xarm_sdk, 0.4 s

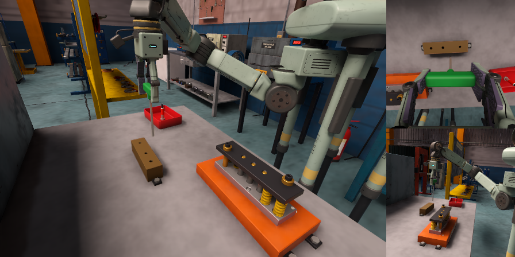R 663 246 216, 2 1 -100, 54 -84 0, 74. Base. Camera 497 738 364, 8 -89 -45, -99 -10 3
arm.set_servo_cartesian([662.5, 246.3, 215.6, -179.9, -1.3, 32.6])
arm.set_gripper_position(527)
base.move(0.0, 0.0, 0.0)

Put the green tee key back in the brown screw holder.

arm.set_servo_cartesian([704.6, 231.8, 199.9, -180.0, -2.0, 35.3])
arm.set_gripper_position(441)
base.move(0.0, -0.1, 0.0)
